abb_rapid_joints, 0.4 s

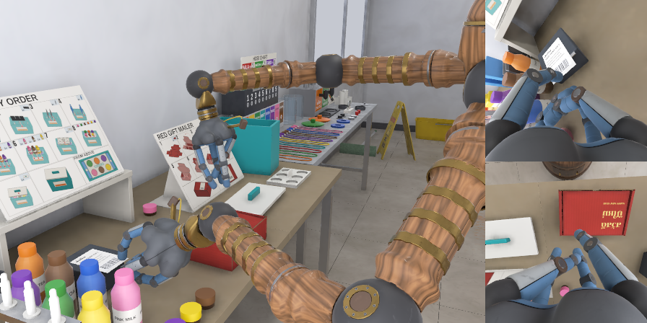R joints 15 86 -92 62 99 -97 5, 760 -41 945, -27 1 -96, 71 68 -19, 0, tips 0 29 159, 32 5 190, -1 37 190, -32 3 189. L joints 76 56 -103 110 10 -49 145, 799 364 847, 84 1 -54, 1 -100 0, 0, tips 0 -35 115, 22 0 179, 0 7 139, -23 0 179. Torso joints 301. Base. Camera 160 1099 1377, 41 -87 -29, -90 -43 0
T_ROB_R: MoveAbsJ [15.4,86.2,-91.8,62.3,99.4,-96.8,4.7], vmax, fine, tool0;
T_ROB_R: g_MoveTo 0.0;
T_ROB_R: Set_thumb [0.0,29.1,159.5];
T_ROB_R: Set_index [31.9,5.3,189.7];
T_ROB_R: Set_middle [-1.0,36.8,190.0];
T_ROB_R: Set_ring [-32.0,3.3,189.4];
T_ROB_L: MoveAbsJ [75.6,56.2,-102.9,109.6,9.9,-49.0,145.2], vmax, fine, tool0;
T_ROB_L: g_MoveTo 0.0;
T_ROB_L: Set_thumb [0.0,-35.1,114.6];
T_ROB_L: Set_index [22.4,0.3,178.7];
T_ROB_L: Set_middle [0.3,7.1,139.4];
T_ROB_L: Set_ring [-22.9,-0.4,178.8];
Set_torso [300.6];
Set_base [0.0,0.0,0.0];

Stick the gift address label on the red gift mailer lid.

T_ROB_R: MoveAbsJ [15.4,86.2,-91.8,62.4,99.4,-96.8,4.8], vmax, fine, tool0;
T_ROB_R: Set_thumb [0.0,29.7,158.8];
T_ROB_R: Set_index [31.9,5.2,189.7];
T_ROB_R: Set_middle [-1.0,34.5,189.8];
T_ROB_R: Set_ring [-32.2,3.0,190.1];
T_ROB_L: MoveAbsJ [71.0,55.1,-100.0,103.3,9.5,-46.7,144.9], vmax, fine, tool0;
T_ROB_L: Set_thumb [0.0,-34.0,121.0];
T_ROB_L: Set_index [22.1,0.3,178.7];
T_ROB_L: Set_middle [0.1,14.7,128.4];
T_ROB_L: Set_ring [-22.7,-0.4,178.8];
Set_base [0.1,0.0,0.0];
